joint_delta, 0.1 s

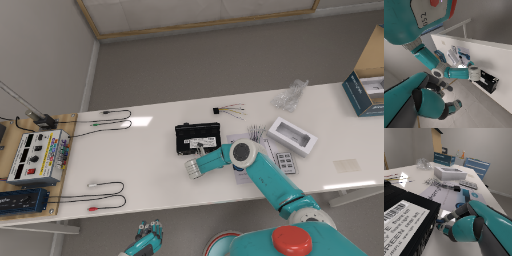R joints 83 30 -123 74 69 -100 -148, 345 -272 22, 34 -54 -77, -82 -57 4, 0, tips 10 26 82, 11 35 83, 4 30 41, -6 29 37, -15 28 33. L joints 97 64 -71 121 -53 52 78, 312 56 288, 66 -52 -54, 68 73 13, 10, tips 9 -17 82, 10 -45 83, 4 -29 49, -6 -27 44, -14 -25 40. Torso joints 407. Camera 181 4 808, 36 -33 -87, -77 -64 -7

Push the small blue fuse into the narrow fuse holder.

R494490494513487488544500t505510496i502490496m500500500r500500500l500500500 L500500500500500500500501t500500500i500500500m500500500r500500500l500500500
